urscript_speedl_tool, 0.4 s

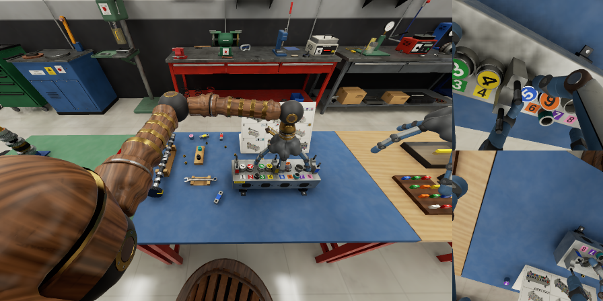R 638 387 340, 0 100 0, -94 0 35, 195, tips 0 -110 179, 146 0 157, 0 109 179, -146 0 157. L 259 564 446, 13 99 -4, 28 0 96, 25, tips 0 22 178, 116 0 177, -1 -22 178, -115 0 177. Base. Head 20 46. Camera 690, 0 72 69, 100 0 0

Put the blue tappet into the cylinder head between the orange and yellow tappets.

speedl(in_tool([0.000, 0.000, 0.000, 0.00, 0.00, 0.00]), a=5) # right
rq_move(0) # right
set_thumb([0.000, 0.000, 0.000]) # right
set_index([0.000, 0.000, 0.000]) # right
set_middle([0.000, 0.000, 0.000]) # right
set_ring([0.000, 0.000, 0.000]) # right
speedl(in_tool([-0.003, -0.001, -0.033, 0.00, 0.00, 0.00]), a=5) # left
rq_move(216) # left
set_thumb([0.000, 0.020, 0.006]) # left
set_index([0.000, 0.000, 0.000]) # left
set_middle([-0.003, -0.019, 0.006]) # left
set_ring([0.000, 0.000, 0.000]) # left
set_base([0.000, 0.000, 0.000])
set_head([0.00, 0.00])
